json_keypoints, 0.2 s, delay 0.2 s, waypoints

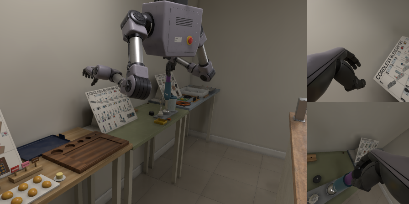R 431 -435 1135, 0 0 -100, 84 -54 0, 27, tips 15 26 124, 22 68 125, 5 68 125, -12 43 55, -28 40 51. L 370 281 1144, 67 -2 -74, -72 22 -66, 40, tips 15 -19 124, 23 -74 125, 5 -75 125, -13 -75 122, -34 -75 109. Base. Camera -904 909 1393, 72 -64 -26, -65 -75 6
{"right": {"points": [431.2, -435.0, 1254.6, 411.4, -422.7, 1134.5, 451.3, -448.2, 1134.7], "thumb": [15.0, 25.7, 124.2], "index": [22.3, 67.9, 125.4], "middle": [5.0, 68.1, 125.1], "ring": [-11.8, 43.0, 55.3], "little": [-27.7, 39.8, 51.1]}, "left": {"points": [289.8, 282.8, 1233.6, 348.3, 287.1, 1124.6, 392.0, 273.9, 1164.3], "thumb": [15.2, -19.0, 124.1], "index": [22.9, -74.3, 125.4], "middle": [5.0, -74.6, 125.3], "ring": [-13.2, -74.7, 121.8], "little": [-33.9, -75.0, 109.5]}, "base": [0.0, 0.0, 0.000]}

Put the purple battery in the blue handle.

{"right": {"points": [430.8, -436.0, 1225.8, 417.7, -426.8, 1105.7, 445.3, -444.4, 1105.8], "thumb": [20.1, 65.0, 107.2], "index": [20.4, 46.4, 118.2], "middle": [5.0, 48.1, 116.3], "ring": [-11.5, 41.8, 56.5], "little": [-27.5, 39.8, 51.0]}, "left": {"points": [290.1, 282.3, 1233.9, 348.3, 287.0, 1124.8, 392.0, 273.9, 1164.2], "thumb": [15.2, -18.9, 124.1], "index": [23.3, -74.4, 125.8], "middle": [5.0, -74.0, 125.3], "ring": [-13.6, -75.1, 121.7], "little": [-34.0, -75.2, 109.5]}, "base": [-0.4, 0.3, 0.000]}
